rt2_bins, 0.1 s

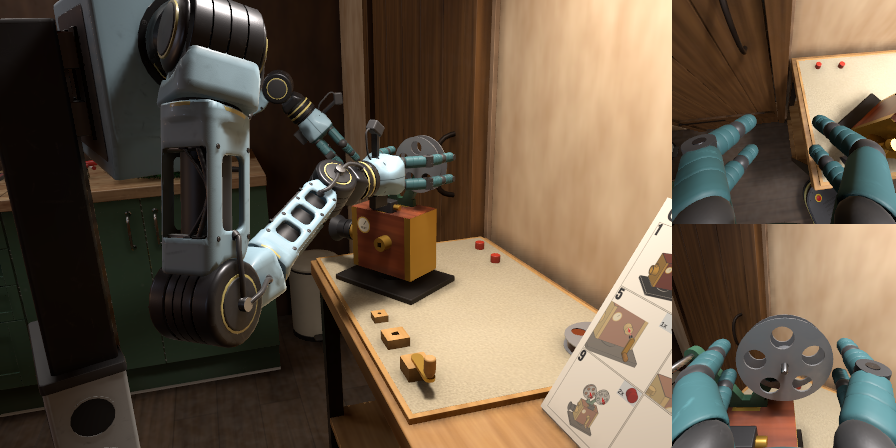R 479 -82 248, 97 24 -1, 24 -97 0, 111, tips 19 -64 131, 19 63 132, -19 63 131, -19 -63 131. L 521 221 208, 58 -28 -76, -42 -91 1, 57, tips 19 37 131, 19 -37 131, -19 -37 131, -19 37 131. Base. Camera -142 -835 456, 49 82 -31, 85 -52 -5

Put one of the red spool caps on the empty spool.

0 127 128 128 128 128 128 2 128 128 128 128 128 128 128 128 128 128 128 128 128 128 128 128 128 128 123 128 128 128 128 128 128 128 128 128 128 128 128 128 128 128
